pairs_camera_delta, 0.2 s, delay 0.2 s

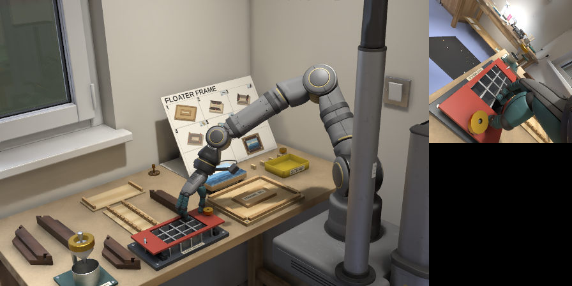R -58 192 1406, 4 93 37, -79 25 -55, 33, tips 12 18 104, 17 64 105, 4 63 105. Base. Camera 749, -4 -93 -36

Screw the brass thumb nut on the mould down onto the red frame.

position x=+27 y=-2 z=+1 rotation rx=+0.1 ry=+0.0 rz=+0.1 grip=+2 thumb thumb_x=+1 thumb_y=-3 thumb_z=+0 index index_x=+0 index_y=+1 index_z=+0 middle middle_x=+0 middle_y=+0 middle_z=+0 | base forward=+0 left=+0 turn_left=+0.0
